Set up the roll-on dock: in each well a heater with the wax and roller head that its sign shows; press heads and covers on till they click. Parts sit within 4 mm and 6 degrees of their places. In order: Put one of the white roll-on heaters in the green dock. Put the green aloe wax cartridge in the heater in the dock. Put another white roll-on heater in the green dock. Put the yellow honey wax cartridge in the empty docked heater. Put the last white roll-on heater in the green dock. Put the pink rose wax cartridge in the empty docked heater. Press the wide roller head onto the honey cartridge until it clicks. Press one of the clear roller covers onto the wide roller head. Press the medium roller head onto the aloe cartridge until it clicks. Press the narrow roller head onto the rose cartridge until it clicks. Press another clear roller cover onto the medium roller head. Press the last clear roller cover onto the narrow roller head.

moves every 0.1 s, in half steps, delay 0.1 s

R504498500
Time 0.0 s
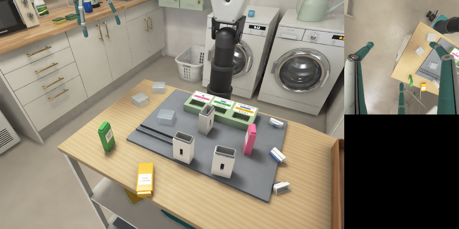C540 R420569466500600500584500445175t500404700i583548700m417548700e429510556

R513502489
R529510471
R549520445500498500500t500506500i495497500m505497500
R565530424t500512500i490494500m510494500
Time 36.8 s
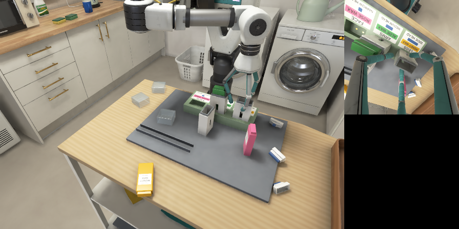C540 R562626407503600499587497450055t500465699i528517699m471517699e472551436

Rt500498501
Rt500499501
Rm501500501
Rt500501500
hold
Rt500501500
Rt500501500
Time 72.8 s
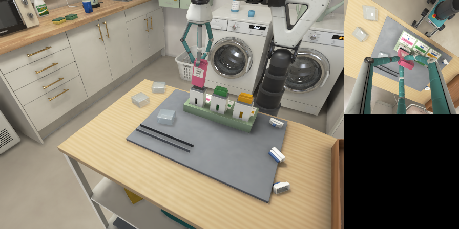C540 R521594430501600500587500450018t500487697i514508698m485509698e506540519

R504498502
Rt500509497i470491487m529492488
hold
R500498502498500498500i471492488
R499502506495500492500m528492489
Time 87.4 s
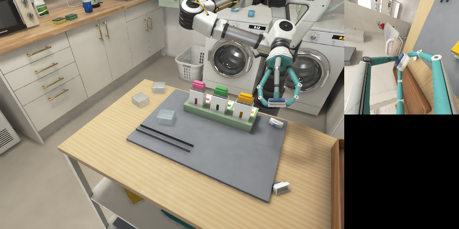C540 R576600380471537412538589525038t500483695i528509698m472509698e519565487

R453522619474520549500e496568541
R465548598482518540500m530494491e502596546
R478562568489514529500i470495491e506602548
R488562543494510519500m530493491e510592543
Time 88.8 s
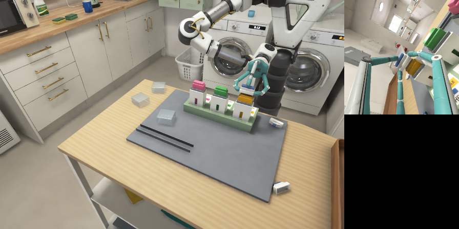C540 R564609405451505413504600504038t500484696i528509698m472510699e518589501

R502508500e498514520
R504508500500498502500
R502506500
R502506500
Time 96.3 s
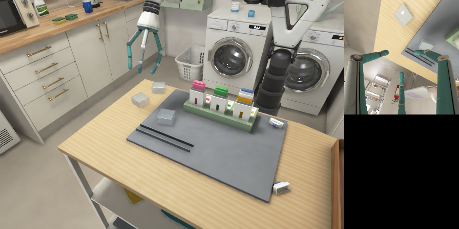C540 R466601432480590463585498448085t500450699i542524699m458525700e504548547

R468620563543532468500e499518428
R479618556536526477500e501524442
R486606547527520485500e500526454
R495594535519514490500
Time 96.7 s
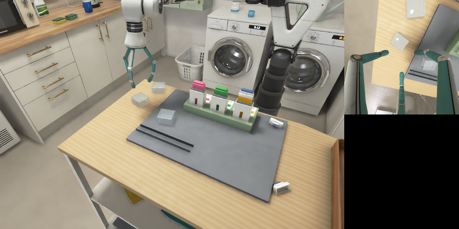C540 R459624445497600492572497431085t500450699i542524699m458525700e504552533

R498576524512510495500
R501554516508504497500
R503530508504502500500
R502510504
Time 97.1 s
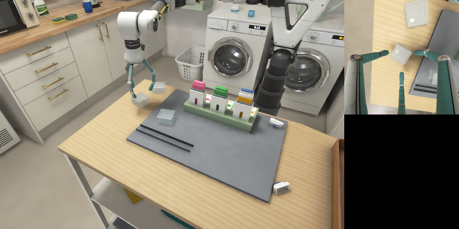C540 R459637449500600499568499427085t500450699i542524699m458525700e504555530

hold
hold
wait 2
R502518500
R502538500
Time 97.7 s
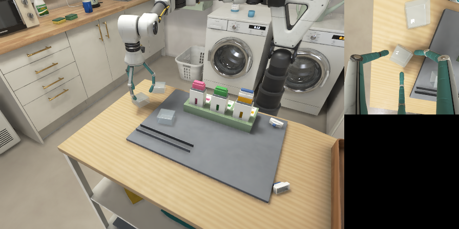C540 R459638449500600500568500427085t500450699i542524699m458525700e504556530

R502550500
R502548500500502500500
R502536500
R504526500
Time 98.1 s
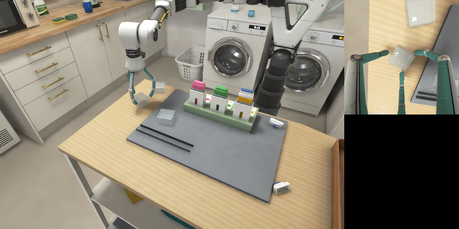C540 R458645449500600500568500426085t500450699i542524699m458525700e504558529

R504516500
hold
hold
Rt500503500i498499500m502498500
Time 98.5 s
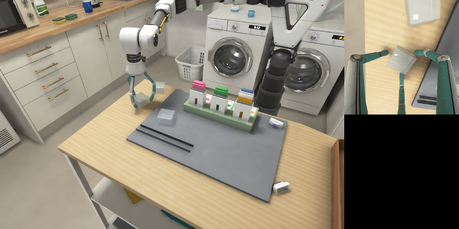C540 R458649449500600500567500426085t500450699i542524699m458525700e504560528

Rt500508500i493496500m507495500
Rt500512500i490494500m510494500
Rt500506499i492496499m508496499
Rt500513498i483490497m517491497
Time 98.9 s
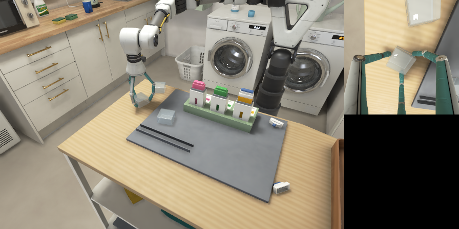C540 R458649449500600500567500426069t500459699i536520699m464520700e504560528

Rt500520496i473485493m527485493
Rt500521495i471484492m528484492
Rm528484492
Rt500518496
hold
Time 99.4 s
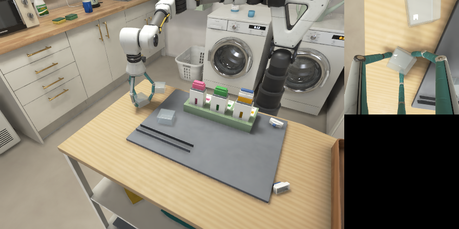C540 R458649449500600500567500426065t500463698i535520699m466519699e504560528

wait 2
R503474494500498500500
R506450483500494500500e501480484
R512430455498484500500
R521424428498474502500
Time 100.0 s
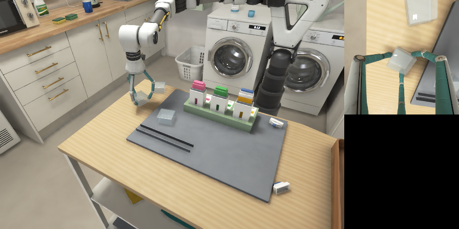C540 R459643446501600499570499428065t500463698i535520699m466519699e504558527

R543428404496458504500i471485492m529485492
R568430391493444507500
R597432397487434513500e504478476
R616432411482428518500e499478506
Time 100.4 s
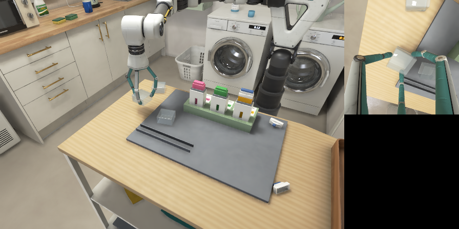C540 R468632429498600496587500451065t500463698i535520699m466520699e506554518

R630432428476426524500e493480533
R639434439473426531500e492488547
R644436447469428537500e493494551
R644440453468430543500
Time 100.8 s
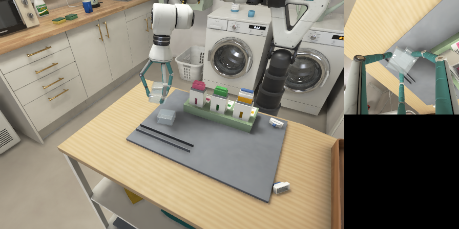C540 R489621417486597478599512490065t500463698i535520699m466520699e504551524

R641444457466434549500
R639448461465438553500t500517497i470486492m529486492
R635452465463444558500
R634454470462448562500
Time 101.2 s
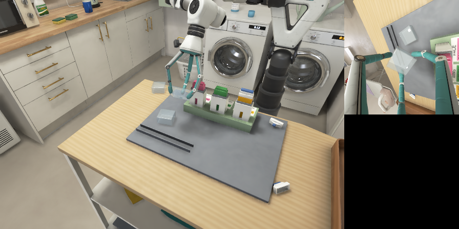C540 R510612408471583453588543520065t500463698i535520699m466520699e504553529

R632454472460454568500
R633458478460460570500e507546467
R635460483461466574500e511554445
R638462491459472574500e517560426
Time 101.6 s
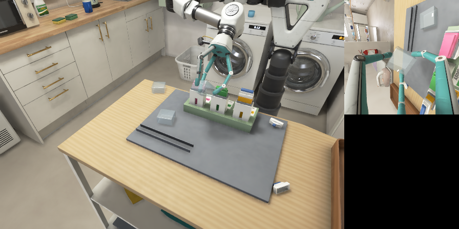C540 R530604402457555429558578526065t500463698i534520699m466520699e505560524

R641464503459478574500
R640468513460484570500
R631474522466490561500
R615486526471494551500e548572411
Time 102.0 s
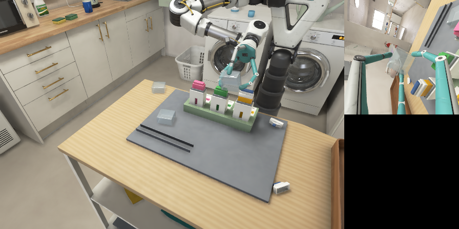C540 R552596402450519415519598511065t500463698i534520699m466520699e511571506

R589502526477496538500e543578446
R564516522484498526500i470486492m530487492e536580477
R538516515e522558496
R519510506495500507500
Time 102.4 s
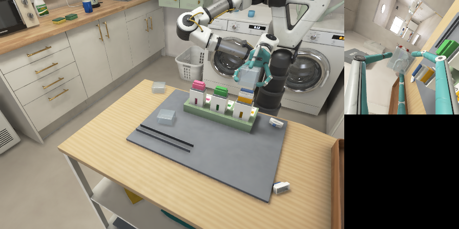C540 R564597406450502413502600501065t500463698i535520699m466520699e518584498

hold
hold
hold
R502516500e499518516
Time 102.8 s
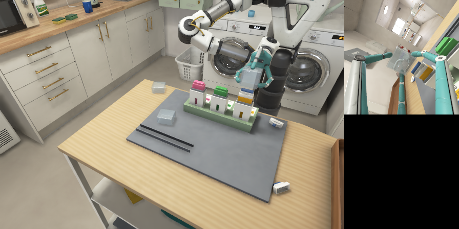C540 R565597406450500413500600500065t500463698i535520699m466520699e518585498

R502534498502500500500e505538528
R502550498i469487492
R502554500502500498500
R502552500
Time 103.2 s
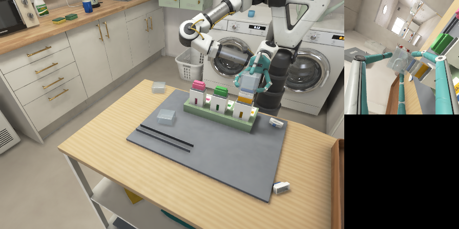C540 R565604406450501413501600501065t500463698i534521699m466520699e519592502

R502546500502500498500
R502536500
R502526500502500500500
R504516500
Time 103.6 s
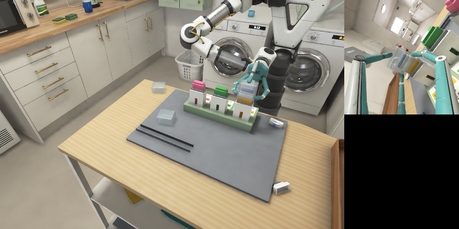C540 R564611406450502413502600501065t500463698i534521699m466520699e520595503

hold
hold
hold
R498496498505500493500t500516498m531487492
R494496497509500489500
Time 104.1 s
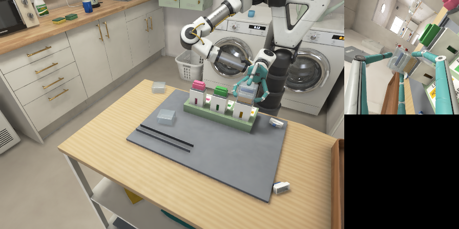C540 R565613406450503413502600502065t500463698i534521699m466520699e521595503

R494498497507500489500
R500502498
R506502501502500498500
R510502503
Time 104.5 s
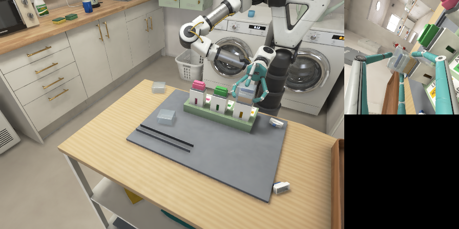C540 R563613405450508414507600505065t500463699i535521699m466520699e520594504

R512500503498500502500
R510502503497500506500
R508504501495500509500t500516497i468488492m531488492
R506506501495500511500e505514506
